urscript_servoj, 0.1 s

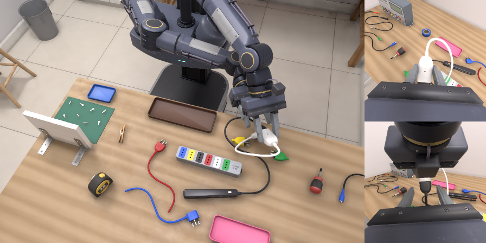R joints -41 95 62 48 19 -52 86, 508 458 151, 81 57 -11, 58 -81 8, 58. L joints -35 45 -90 90 55 32 150, 560 496 175, 56 43 -71, 61 -79 0, 37. Torso joints 398. Camera 990 441 891, -46 -23 -86, -38 93 -5
servoj([-0.7228, 1.6596, 1.0888, 0.8394, 0.3365, -0.9160, 1.4943]) # right
rq_move(120) # right
servoj([-0.6087, 0.7834, -1.5784, 1.5695, 0.9592, 0.5568, 2.6175]) # left
rq_move(169) # left
set_torso([0.398])

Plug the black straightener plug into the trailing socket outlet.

servoj([-0.6424, 1.6026, 1.0924, 1.0396, 0.3460, -0.9863, 1.5068]) # right
servoj([-0.5431, 0.7599, -1.5257, 1.5268, 0.9586, 0.5753, 2.5656]) # left
rq_move(191) # left
